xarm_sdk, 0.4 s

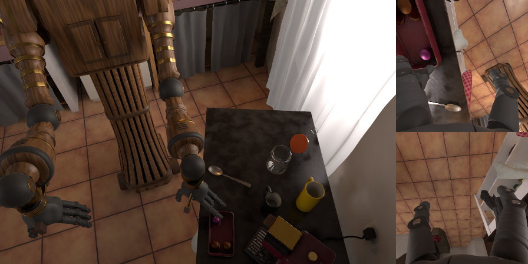R 699 -237 1114, 0 0 -100, 0 100 0, 126, tips 0 -75 145, 23 74 147, 0 74 147, -23 74 147. L 698 169 941, 9 -2 -100, -62 -79 -5, 113, tips 0 67 146, 23 -100 131, 0 -63 148, -23 -100 131. Camera 1067 69 1870, -58 18 -79, 32 95 -2
right.set_servo_cartesian([699.3, -237.0, 1114.2, -180.0, 0.0, 180.0])
right.set_gripper_position(850)
right.move_thumb(0.0, -75.3, 145.1)
right.move_index(23.0, 73.6, 146.7)
right.move_middle(0.0, 73.6, 146.7)
right.move_ring(-23.0, 73.6, 146.7)
left.set_servo_cartesian([697.5, 168.7, 941.4, -177.4, -4.7, -38.3])
left.set_gripper_position(761)
left.move_thumb(0.0, 67.1, 146.1)
left.move_index(23.0, -100.5, 131.1)
left.move_middle(0.0, -63.5, 148.1)
left.move_ring(-23.0, -100.5, 131.1)

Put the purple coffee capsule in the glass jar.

right.set_servo_cartesian([699.0, -236.9, 1114.3, -180.0, 0.0, 179.9])
left.set_servo_cartesian([701.9, 167.1, 914.7, -177.1, -5.1, -38.2])
left.set_gripper_position(794)
left.move_thumb(0.0, 68.4, 144.4)
left.move_index(23.0, -102.7, 129.0)
left.move_middle(0.0, -67.5, 146.3)
left.move_ring(-23.0, -102.7, 129.0)
